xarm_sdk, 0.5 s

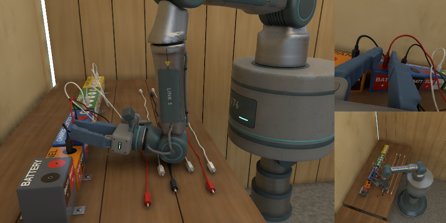R 660 28 869, 90 -40 16, -40 -92 -1, 20. Base. Camera 670 762 1160, -31 -89 -34, -95 33 0
arm.set_servo_cartesian([660.2, 28.2, 869.3, -3.7, -81.1, 160.0])
arm.set_gripper_position(191)
base.move(0.0, 0.0, 0.0)

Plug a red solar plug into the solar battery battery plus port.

arm.set_servo_cartesian([591.1, 69.0, 888.2, -146.0, -78.5, -73.3])
arm.set_gripper_position(163)
